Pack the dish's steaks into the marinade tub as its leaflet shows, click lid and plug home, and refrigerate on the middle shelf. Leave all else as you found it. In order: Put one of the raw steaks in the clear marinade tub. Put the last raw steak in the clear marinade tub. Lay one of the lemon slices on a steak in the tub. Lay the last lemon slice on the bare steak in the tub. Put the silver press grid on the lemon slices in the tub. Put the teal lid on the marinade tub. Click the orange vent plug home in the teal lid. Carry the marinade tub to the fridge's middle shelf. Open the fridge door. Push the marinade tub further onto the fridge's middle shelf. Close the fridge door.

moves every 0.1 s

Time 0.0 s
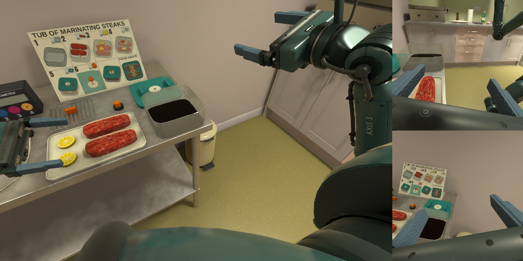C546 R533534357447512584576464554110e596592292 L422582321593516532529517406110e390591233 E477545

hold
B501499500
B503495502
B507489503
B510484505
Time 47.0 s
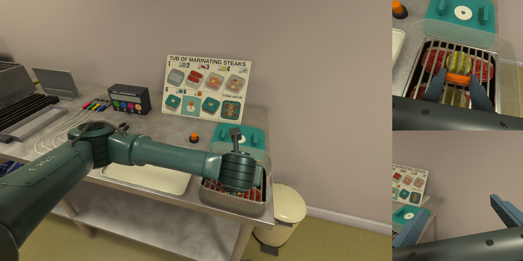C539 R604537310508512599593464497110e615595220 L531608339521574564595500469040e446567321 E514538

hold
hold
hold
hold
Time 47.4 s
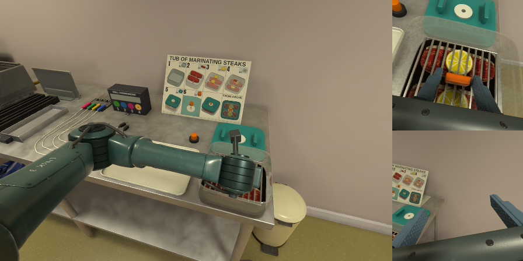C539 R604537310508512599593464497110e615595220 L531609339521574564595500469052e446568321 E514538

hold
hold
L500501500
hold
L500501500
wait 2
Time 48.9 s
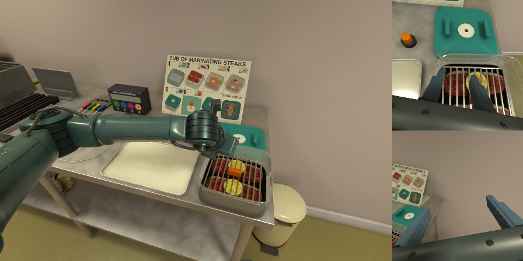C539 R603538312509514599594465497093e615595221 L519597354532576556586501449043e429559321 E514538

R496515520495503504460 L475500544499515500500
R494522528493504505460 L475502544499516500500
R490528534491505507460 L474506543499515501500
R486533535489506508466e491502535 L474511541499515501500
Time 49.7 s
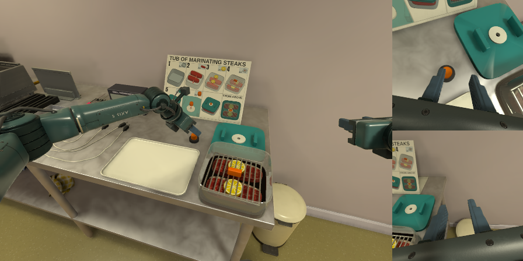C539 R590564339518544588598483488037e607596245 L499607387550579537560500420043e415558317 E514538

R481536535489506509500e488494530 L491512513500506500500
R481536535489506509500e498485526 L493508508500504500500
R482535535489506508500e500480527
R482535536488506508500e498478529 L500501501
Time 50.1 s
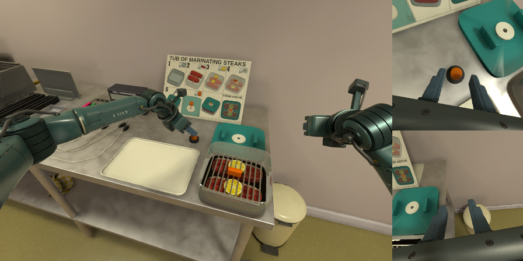C539 R582579355520560577598491481037e604591257 L497609390551579534556500417043e416560317 E514538

R482535536488506509500e495477530
R480535535489506509500e492476530 L500500500
R478534533491505508500e489477528
R474534531493503506500e486479527
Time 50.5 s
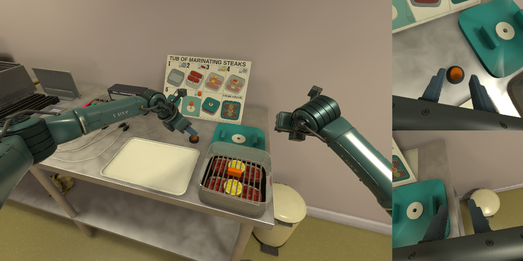C539 R573594370519573565596498473037e600582270 L497610390551579534556500417043e416560317 E514538

R472532528496502504500e484482524
R471529524498501503500e483486520
R474523519e483491516
R478519514e485493512
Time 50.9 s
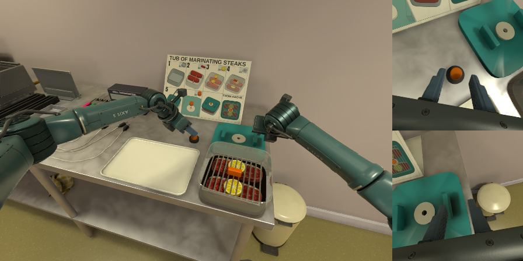C539 R562605379519576563596499472037e593575280 L497609390551579534556500417043e416560317 E514538

R484514510e490494508
R490508506e494496505
R496504503e498498502
hold
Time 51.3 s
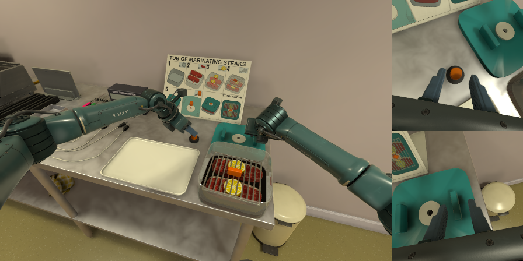C539 R558608382518575563596500472037e589573283 L497609390551579534556500417043e416560317 E514538

hold
hold
R499504504 L503505503
R499509509 L506510505
R499514510 L507514505
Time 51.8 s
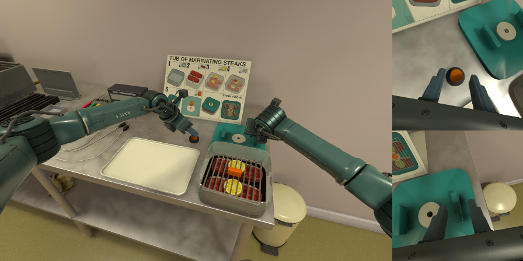C539 R558610384518575563596500472037e588573283 L498611391551579534556500417043e418561318 E514538

R500515508500500500493 L506514504500500500493
R500514505 L504513502
R500511503e497500501 L502511501500500500493
R500506501500500500493e500498501 L501506501500500500493
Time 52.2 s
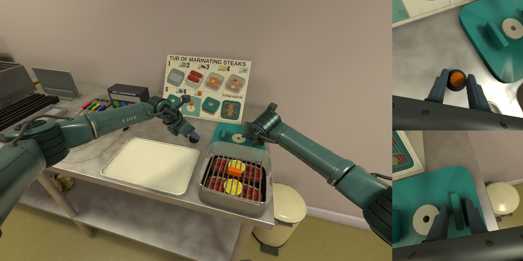C539 R558616386518575563596500472030e585574284 L500617392551579534556500417032e421564318 E514538

L500502500500500500493
R500500500500499500493 L499500500500500500493
R500500500 L500500500500500500493
R500500500500500500494
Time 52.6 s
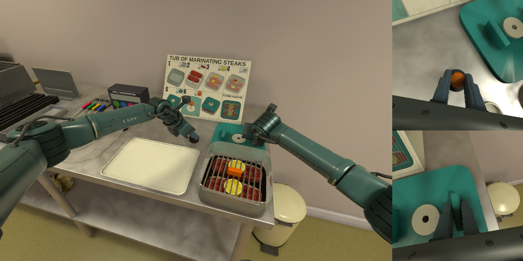C539 R558616386518575563596500473016e585574284 L500617392551579534556499417023e422564318 E514538

L500500500
R500499500500500500495 L500499500500500500493
R500494500500500501500 L500493500500500500504
R500486500 L500485500
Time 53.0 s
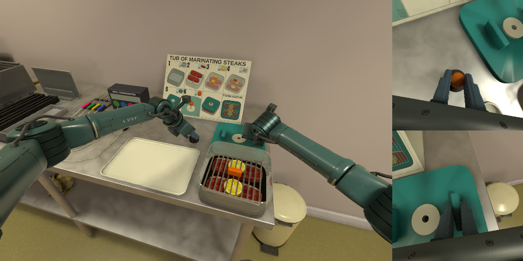C539 R558616386518576563596499473013e585573284 L500616392551579534556499417023e422563318 E514538

R500472501 L499473498
R500460500 L497463495
R500452499 L493461489
R498451495 L490466482e478481494
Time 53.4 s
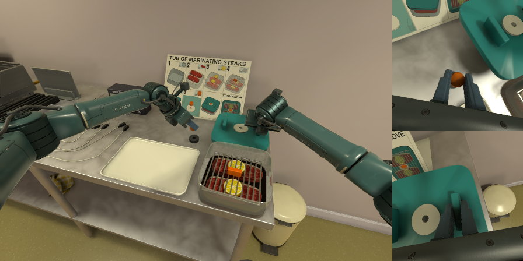C539 R558601386518576563596500473013e587567286 L499602389551579534556500417023e417557318 E514538

R494465478 L487474475
R490481461501501500500 L485481470
R488495451 L484487468
R486499449 L483490468
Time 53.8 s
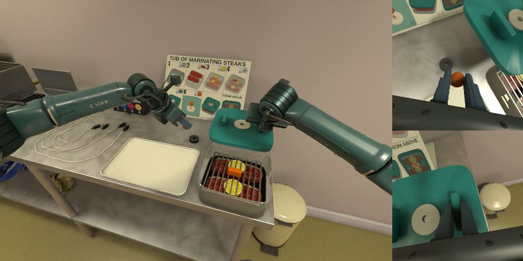C539 R555591372519575563596500472013e595566282 L492594377551579534556500417023e405553313 E514538

R486502448499501501500 L483492467
R486502448499502501500 L483492467
R487502450e512503490 L484492469
R487501454e513490494 L486493473
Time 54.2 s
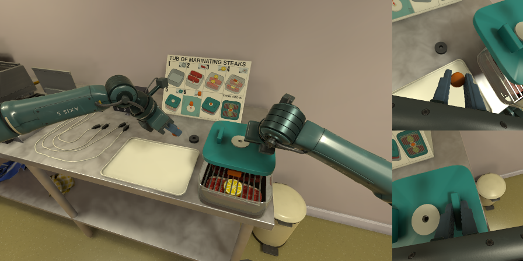C539 R549592350519575563596500471013e601569277 L485590364551579534556500417023e393551304 E514538

R489501461500501500500e512486497 L490495480
R492501469e508486499 L494497488
R494502479e506489500 L498499494
R496501487e502492501
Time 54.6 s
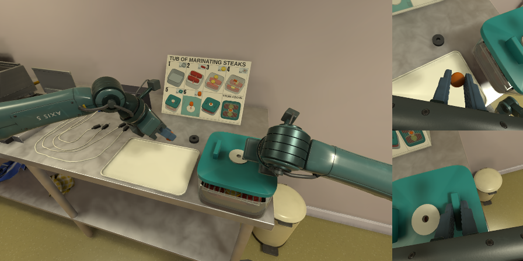C539 R545592336520575563595500470013e605564276 L482589357551579534556500417023e389549300 E514538

R498500493e501497500 L500500500
Re500499500
R500500500500500501500
hold
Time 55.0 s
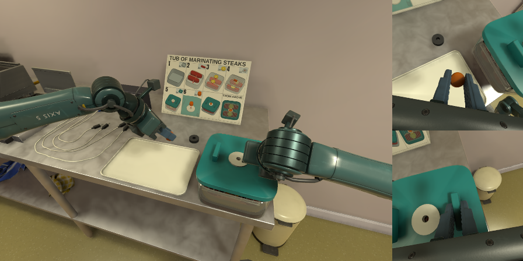C539 R545592335520575562595500470013e605563276 L482588357551579534556500417023e389549300 E514538

R500500500
R500503500500500502500
R501507501499500504500
R502508501
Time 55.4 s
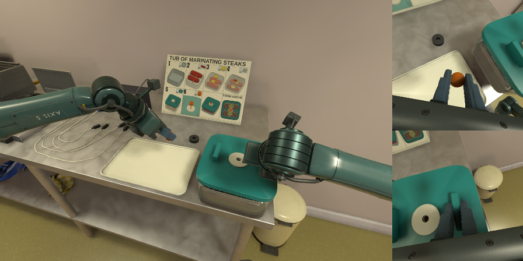C539 R545594335518577562595502470013e606564275 L482588357551579534556500417023e389549300 E514538

R501508501499499502500
R499505500
R498503499
R497501498
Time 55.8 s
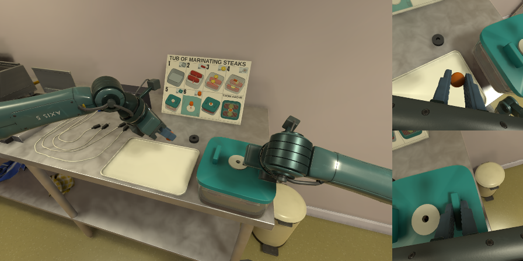C539 R545597335517577561596503471013e607565274 L482588357551579534556500417023e389549300 E514538

R497500498
R498500499501500500500
R498500499
R498501499501500500500
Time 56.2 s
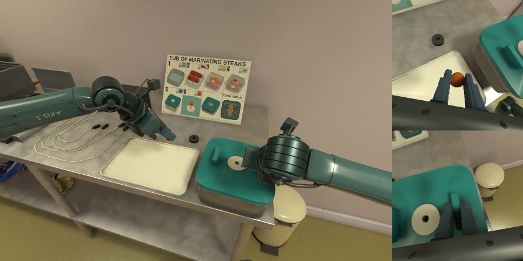C539 R545597335518577562595502470013e606565275 L482588357551579534556500417023e389549300 E514538

R499501500501500499500
R499502500501500499500
R500503500
R500502500501500500500
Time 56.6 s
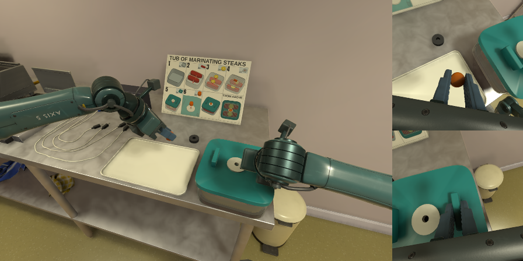C539 R544598335519576562595500470013e605566275 L482588357551579534556500417023e389549300 E514538

hold
hold
hold
hold
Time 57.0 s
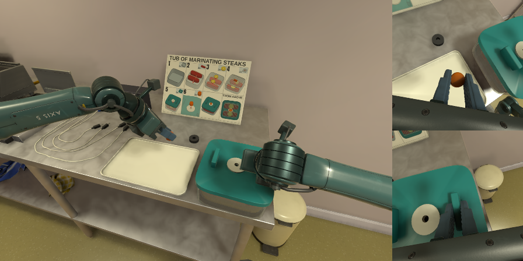C539 R544598335519575563595500470013e605566275 L482588357551579534556500417023e389549300 E514538

hold
hold
hold
hold
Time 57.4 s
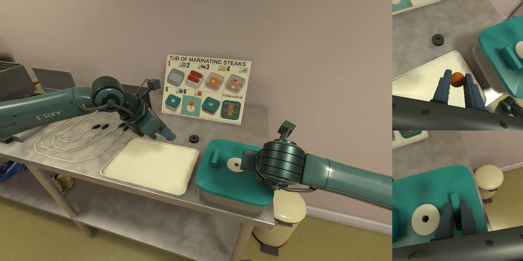C539 R544598335519576563595500470013e605566275 L482588357551579534556500417023e389549300 E514538

hold
hold
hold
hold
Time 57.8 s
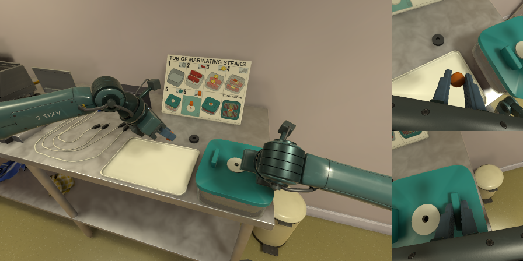C539 R544598335519576563595500470013e605566275 L482588357551579534556500417023e389549300 E514538

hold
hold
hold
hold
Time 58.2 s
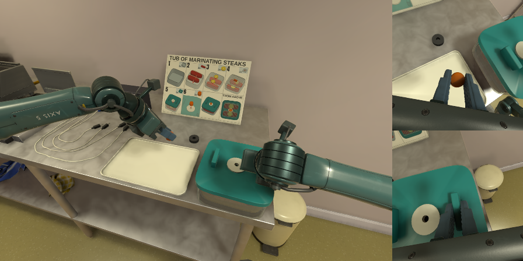C539 R544598335519576563595500470013e605566275 L482588357551579534556500417023e389549300 E514538

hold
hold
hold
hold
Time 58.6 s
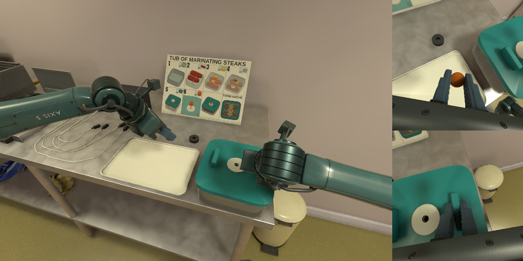C539 R544598335519576563595500470013e605566275 L482588357551579534556500417023e389549300 E514538

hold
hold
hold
R499499495
